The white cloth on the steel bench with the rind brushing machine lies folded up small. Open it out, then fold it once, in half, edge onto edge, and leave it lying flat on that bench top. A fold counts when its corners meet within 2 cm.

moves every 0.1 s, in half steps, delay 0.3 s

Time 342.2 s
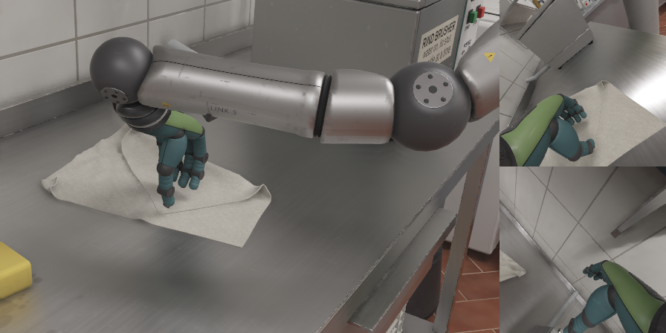C524 R494515563500600500403500526096t515488623i521606624m504606625r487607622l472604602e579502608 L484603462501600503459504409042t515481624i521425625m504425625r487425622l473423609e551557427

L500508500
L500502500
Lt500497500i500502500m500502500r500502500l500502500
Li500501500m500501500r500506500l500506500
Lt501492499i500503500m500503499
Lt500499500i500499500m500501500r500502500l500501500
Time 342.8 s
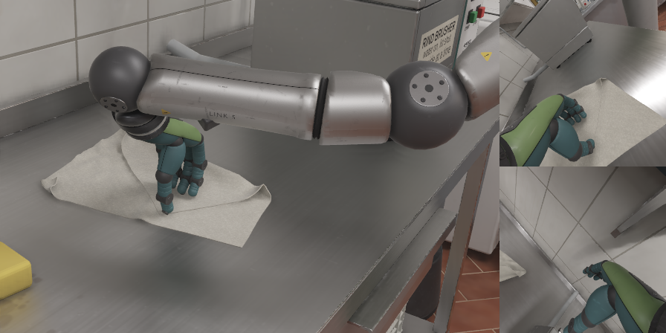C524 R494515563500600499403500526096t515488623i521606624m504606625r487607622l472604602e579502608 L484605462501600503458503409042t515482624i521425625m504425625r487425622l473423609e551557429

Lt500496500i500502500m500502500r500503500l500502500
Lt500500501r500499500l500500499
Li500501500r500502500l500503500
Lt500495499i500503500m500502500r500503500l500503500
Lt500497500i500504500m500504500r500502500l500502500
Lm500504500
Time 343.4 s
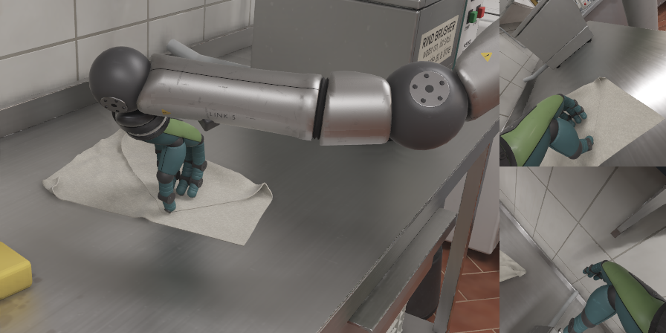C524 R494515563500600499403500526096t515488623i521606624m504606625r487607622l472604602e579502608 L484605462501600503458503409033t515476624i521428625m504429625r487430622l472429609e551557429

Lt500499500i500499500m500501500r500502500l500502500
Lt500494499i500502500m500501500r500504500l500503500
Lt500497500i500504500m500503500r500502500l500502500
Li500504500
Lt500501500i500499500m500501500r500502500l500502500
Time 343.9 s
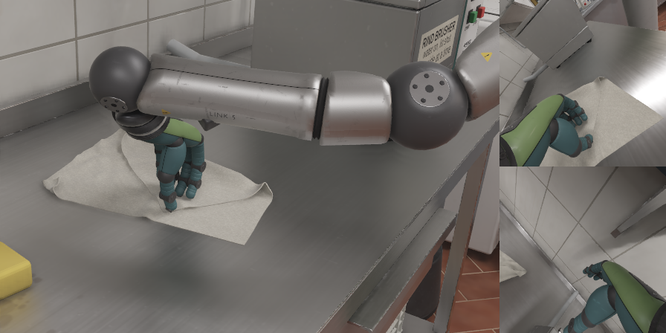C524 R494515563500600499403500526096t515488623i521606624m504606625r487607622l472604602e579502608 L484605462501600503458503409026t515473624i521431625m504432625r487434622l472432609e551557429

L500500500t500495499i500501500m500501500r500504500l500504500
Lt501491498i500504499m500502499
Lt501490498i500505499m500503499
Li500504499r500501500
Lt500496499i500503500m500502500r500501500l500501500
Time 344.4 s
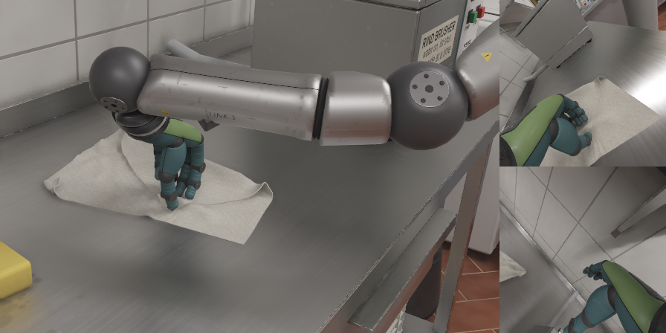C524 R494515563500600499403500526096t515488623i521606624m504606625r487607622l472604602e579502608 L484605462501600503458503409018t515468623i521434625m504435625r487438622l472436609e551557429

Lt500497499m500502500r500502500l500502500
Li500502500m500502500
Lt500498500m500502500r500502500l500502500
L500498500t500498500i500502500
Lm500502500r500502500l500502500
Lt500498500i500502500r500502500
